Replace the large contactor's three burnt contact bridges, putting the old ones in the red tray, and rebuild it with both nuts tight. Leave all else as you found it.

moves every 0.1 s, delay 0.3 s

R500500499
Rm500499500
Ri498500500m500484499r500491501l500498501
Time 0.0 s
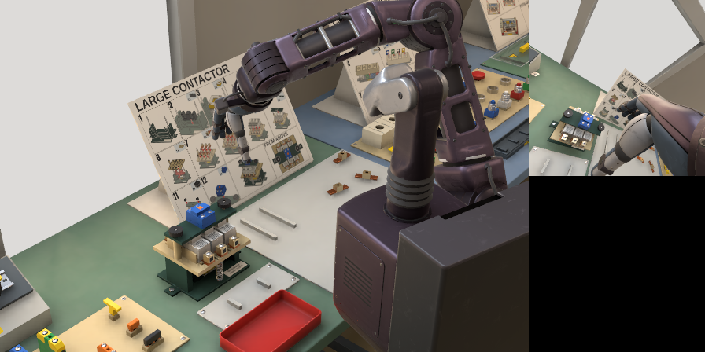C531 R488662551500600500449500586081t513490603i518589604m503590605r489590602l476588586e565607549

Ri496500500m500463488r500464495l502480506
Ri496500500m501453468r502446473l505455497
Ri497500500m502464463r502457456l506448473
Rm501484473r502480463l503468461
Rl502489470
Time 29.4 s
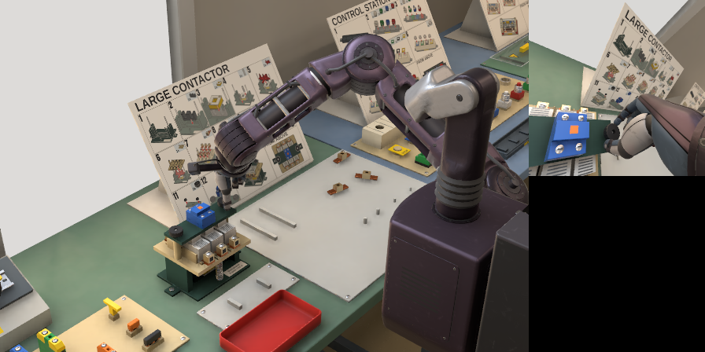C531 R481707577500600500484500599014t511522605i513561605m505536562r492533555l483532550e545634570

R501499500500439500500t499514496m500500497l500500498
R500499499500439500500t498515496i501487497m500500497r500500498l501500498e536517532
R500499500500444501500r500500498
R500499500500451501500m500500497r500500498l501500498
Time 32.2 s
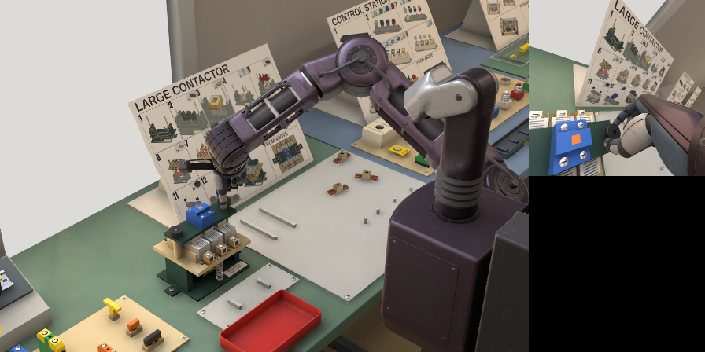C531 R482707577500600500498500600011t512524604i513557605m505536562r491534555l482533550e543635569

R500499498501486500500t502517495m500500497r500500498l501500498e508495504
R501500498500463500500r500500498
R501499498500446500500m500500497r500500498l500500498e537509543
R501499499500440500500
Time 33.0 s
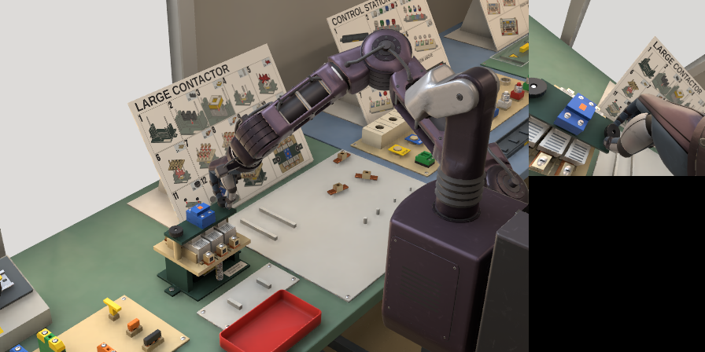C531 R482707577500600500424500565009t514524604i512556605m505536555r492534550l482533545e559638585

R500499499499453501500e513524516
R500499499500454500500
R499499499500454500500
R500499499501451500500
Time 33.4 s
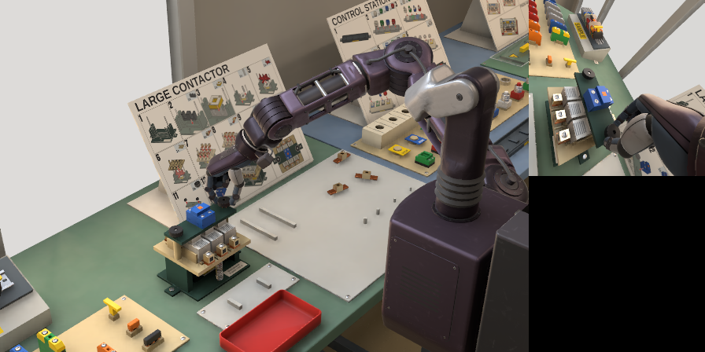C531 R482707577500600500400500498010t513524604i513555605m505537553r492534548l482534544e569648594

R500499499500446501500
R500499498500458501500t499510498i501490498r500501500l500501500e477521494
R500499498500499500500t500502500i500498500r500501500l500501500
R500499498501536499500t500498500i500502500r500499500l500499500
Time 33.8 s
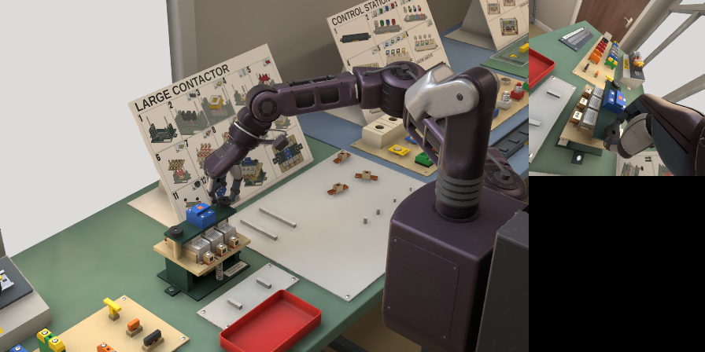C531 R482707577500600500423500437010t513524604i513555605m505537553r492535548l482534543e564662597

R501499498501550500500t500497500i500504500r500499500l500499500e522461500
R500500499500549501500t500502500i500500499
R500500499500546500500t500501500i500499500e502447481
R500500498500545500500t500499500i500501500e494455477
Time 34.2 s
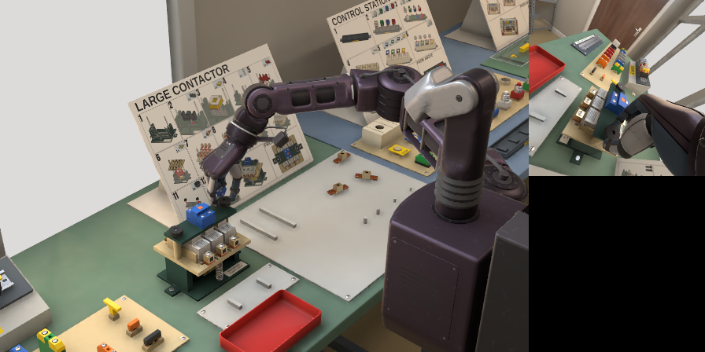C531 R482707577500600500409500458014t513521605i513557605m505537553r492534548l482534543e567656597

R500499498500546500500t500498499e490474483
R500499498499552500500e483489486
R499499500499558500500t500499500m500500502r500500501l501500501
R499499499500561500500
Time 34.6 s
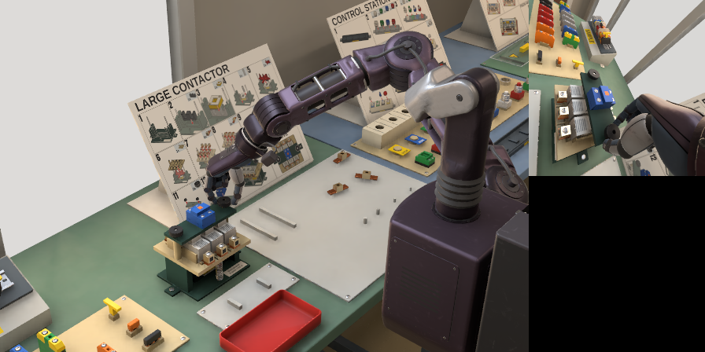C531 R482707577500600500401500511015t513521605i513558605m505537553r492534548l482534543e567642591

R498499498501562500500t500504500i500495500m500499509r500500508l501499507e460491466
R499499498501561500500t500505500l500499506e458494462
R500500498501554500500i500495500e463494461
R501500498500515500500t501503499i501497499r500500501
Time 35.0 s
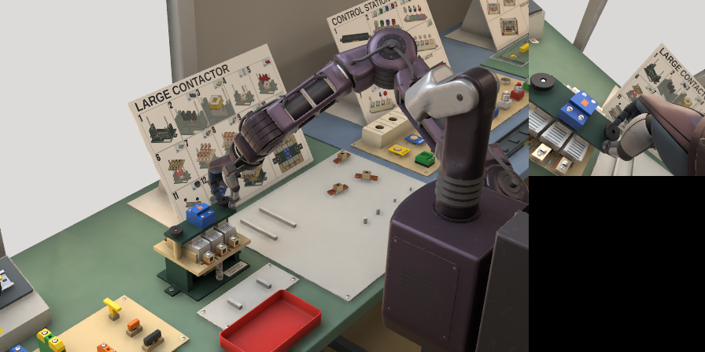C531 R482707577500600499446500584015t513520604i513558605m505537557r492534550l482533545e554637580

R500500498500471500500t501508498i501491498m500500499r500500499l500501499
R502499499500446500500t501513496i502485495m500500497r500500497l501500498e537506537
R501499499500440500500t500507499i501491498l501500498
R501499498500439500500t500506499m500500497r500500498l501500498e540515536
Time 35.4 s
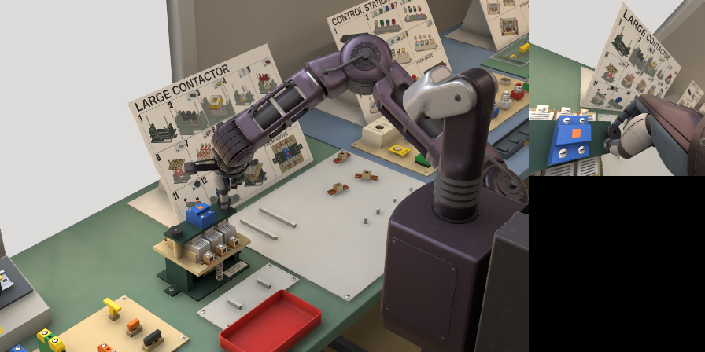C531 R482707577500600500478500598012t513523604i513557605m505536562r492534555l482533550e546635572

R500499498500439500500t500507498i502491497m500500497r500500498l500500498
R500499498500444500500t500510497i502489497r500500498l500500498
R500499499500450501500t500511497i502487496m500500497r500500498l500500498
R500499499500453501500t500513496i502485495r500500498
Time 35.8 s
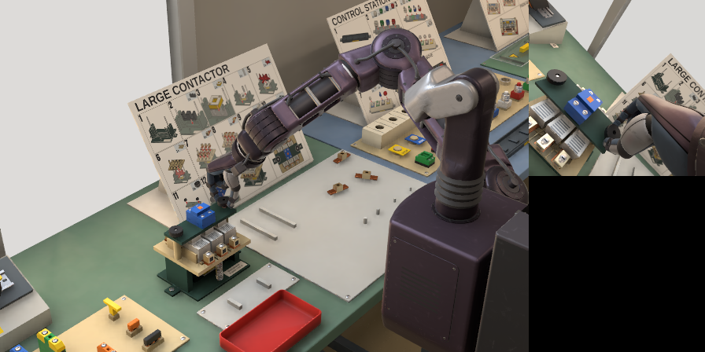C531 R482707577500600500409500541011t513523604i512556605m506536558r492534552l483533547e564640588

R500499499500452500500t500511497i502488496m500500497r500500498l500501498
R500499499500451500500r500500498
R500499499500447500500t500513496i502487496m500501498r500501498
R500499499500447501500t500511497i502489497
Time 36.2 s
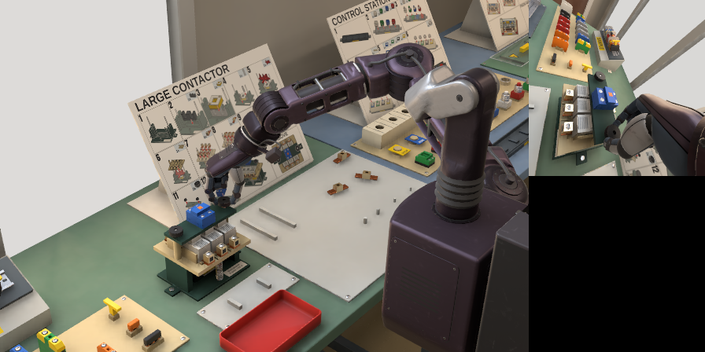C531 R482707577500600500403500475010t513523604i513555605m506536555r492534550l482533545e568653596

R500499498500481501500t500504499i501496499m500500501r500500501e490510498
R500499498501524500500t500499500i500501500
R501498498501549500500t499498500i499504500e524465503
R500499498500551500500t500496500i499504500e517454494
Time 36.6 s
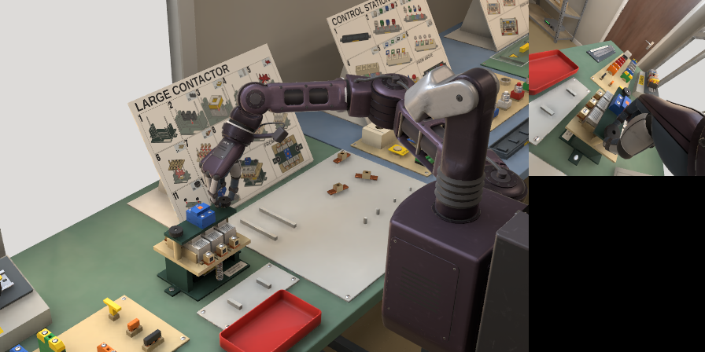C531 R482707577500600499434499425011t514523604i513555605m506537553r492535548l482534544e562664596

R500499498500548500500t500499500i500501500
R500499498500546500500
R500500498500546500500t499500500m500500503r500500502l500500502e492473485
R500500499500550500500i500501500m500500505r500500504l500499503e486489489
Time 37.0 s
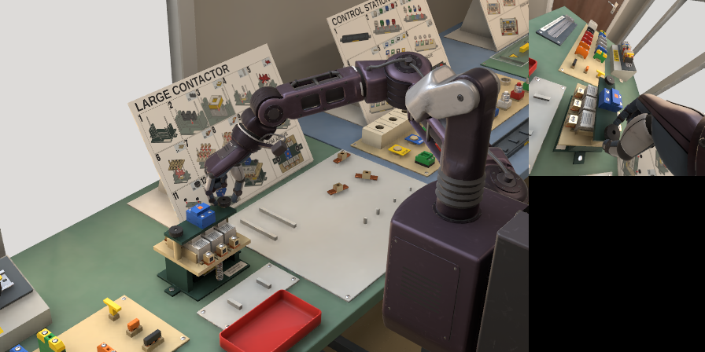C531 R482707577500600500401500484016t513519604i513559605m506537555r492534549l482534544e568649594

R499500499500556501500m500500505
R499499499500560501500t500499500
R499498498500561501500t500502500i500499500m500500503r499500503l500500504e461485465
R499499499500561500500t500504500i500497500e459486459
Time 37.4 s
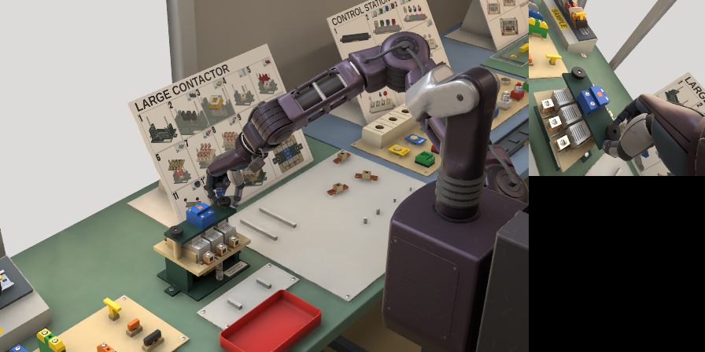C531 R482707577500600500413500550016t513520604i513559605m506536559r492534553l482533546e563641588

R500499499500559499500e459488453
R500499498500530499500t500501500i500496500e478490470
R500499498500488500500t501501500i500499500
R501500499500458500500t501507498i501493498m500500499r500500499l500500499e528501528
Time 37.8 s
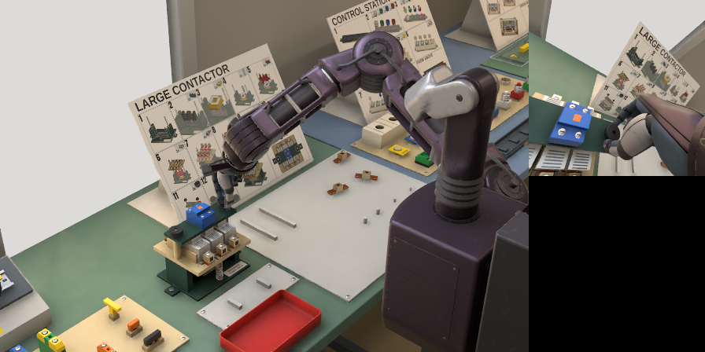C531 R482707577499600500469500595014t512521604i513558605m506536562r491534555l482533550e551637578

R502499499500449500500t501513497i502488497m500500497r500500497l501500498
R501499499500448500500t501516496i502486496
R500499499500448500500t500513496i502488496
R499499499500476501500t500505499i501495499m500500501r500500501
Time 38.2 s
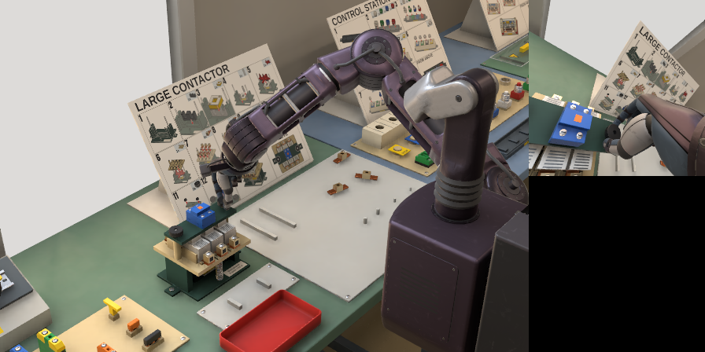C531 R482707577500600500445500583011t514523604i513556605m506536561r491534555l482533549e554635579

R499499499500515501500t500499500i500501500l500500501e491496492
R499499498500543500500t499497500i499503500
R499499498500552500500t499500500i499502500m499500502r500500501l500500502e466491470
R500500499500554500500t500507499i500495499l500500501
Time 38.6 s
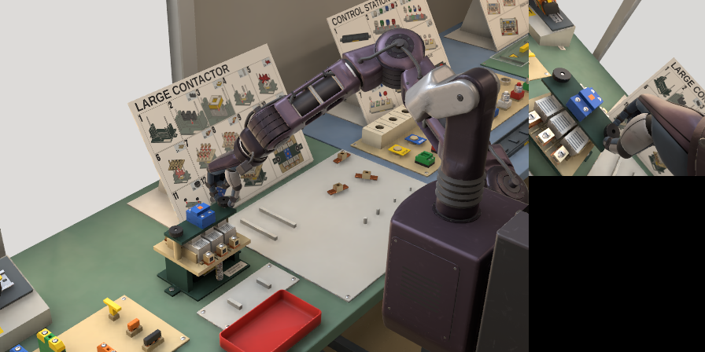C531 R482707577500600500421500562011t514523604i514557605m506536560r491534554l482533549e560638585

R501500499500553500500t500513497i501488497m500500499r500500498l500500498e464496463
R501500498500539500500t501517495i502484496m500500497
R500499498501519500500l501500498
Rt503511497i502489497m500500497r500500498l501501498
